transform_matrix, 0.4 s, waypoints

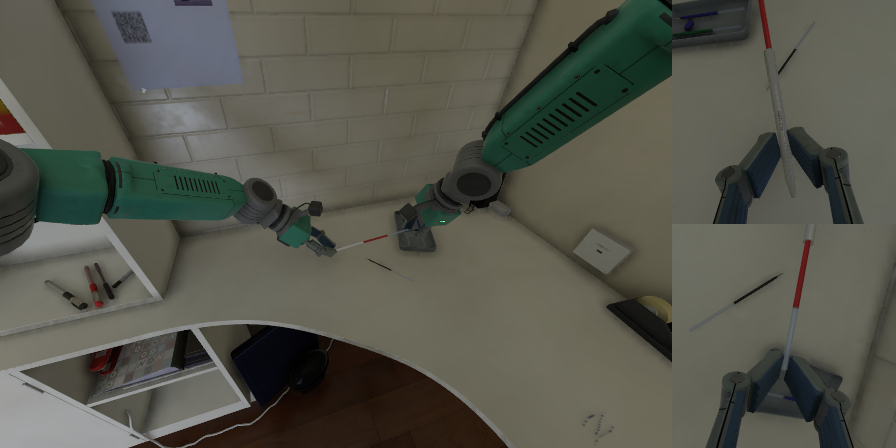R 538 -278 118, 42 18 -89, 90 2 43, 5. L 564 -92 63, -8 -72 -69, -99 11 0, 9. Base. Camera 129 -18 499, 76 -15 -63, -20 -98 0
right matrix: -0.095 0.903 0.420 0.538 0.984 0.021 0.176 -0.278 0.150 0.430 -0.890 0.118; gripper: 0.005
left matrix: -0.077 -0.994 -0.076 0.564 -0.690 0.109 -0.716 -0.092 0.720 -0.003 -0.694 0.063; gripper: 0.009
base: 0.000 0.000 0.000

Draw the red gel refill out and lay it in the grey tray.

right matrix: -0.039 0.902 0.430 0.534 0.985 -0.036 0.166 -0.319 0.165 0.430 -0.888 0.129; gripper: 0.000
left matrix: -0.078 -0.994 -0.077 0.564 -0.689 0.109 -0.716 -0.093 0.720 -0.003 -0.694 0.063; gripper: 0.000
